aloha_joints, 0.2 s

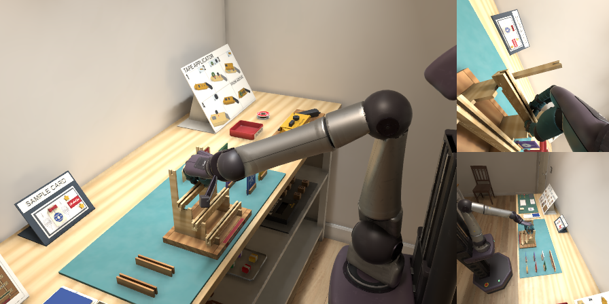R joints -57 8 -53 111 -67 38 56, 536 -80 143, 10 -59 -80, 96 -17 24, 11, tips 15 31 124, 23 57 126, 7 57 125, -11 42 56, -22 42 51. Torso joints 501. Base. Camera 160 902 796, 25 -84 -47, -96 -27 -2
[-0.995, 0.147, -0.925, 1.937, -1.171, 0.655, 0.974, 0.12, 0.015, 0.031, 0.124, 0.023, 0.057, 0.126, 0.007, 0.057, 0.125, -0.011, 0.042, 0.056, -0.022, 0.042, 0.051, 0.501, 0.000, 0.000, 0.000]

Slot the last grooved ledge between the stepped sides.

[-0.995, 0.151, -0.928, 1.947, -1.189, 0.639, 0.999, 0.00, 0.016, 0.043, 0.120, 0.023, 0.049, 0.123, 0.006, 0.051, 0.122, -0.011, 0.042, 0.056, -0.021, 0.041, 0.052, 0.501, 0.000, 0.000, 0.000]
